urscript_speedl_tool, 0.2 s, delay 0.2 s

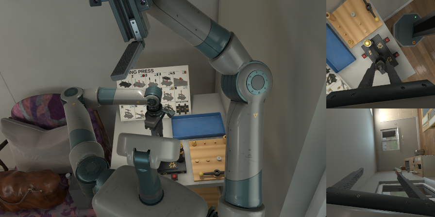R -106 216 422, -15 -9 -98, 22 97 -12, 128. L -103 1067 1002, 0 100 0, -40 0 -91, 39. Base. Camera 2119, -5 66 75, 100 7 0

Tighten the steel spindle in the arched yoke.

speedl(in_tool([0.000, 0.000, 0.000, 0.00, 0.00, 0.00]), a=5) # right
rq_move(0) # right
speedl(in_tool([0.001, 0.002, -0.001, 0.00, 0.00, 2.00]), a=5) # left
rq_move(255) # left
set_base([0.000, 0.000, 0.00])
